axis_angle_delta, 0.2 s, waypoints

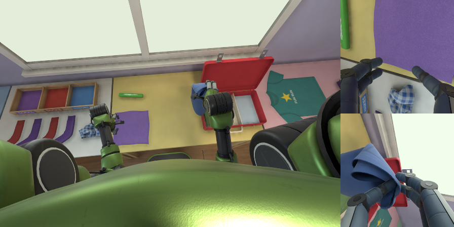R 448 -231 400, 89 -21 -41, 40 -10 91, 0, tips 0 -11 142, 12 5 146, -12 4 146. L 395 319 103, 34 0 -94, -94 0 -34, 54, tips 0 36 145, 12 -35 146, -12 -35 147. Base. Head -6 69. Camera 87 -5 1001, 36 -4 -93, -10 -100 0

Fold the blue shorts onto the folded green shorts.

right position: 1.4 -3.4 0.1; rotation: -0.17 0.03 0.99 3.0; thumb: 0.0 1.5 -0.8; index: 0.0 -1.6 -0.9; middle: 0.0 -1.6 -0.9
left position: 0.0 0.0 0.0; gripper: 5.5; thumb: 0.0 0.0 0.0; index: 0.0 0.0 0.0; middle: 0.0 0.0 0.0
base: 0.0 0.0 0.0
head: 0.1 0.0
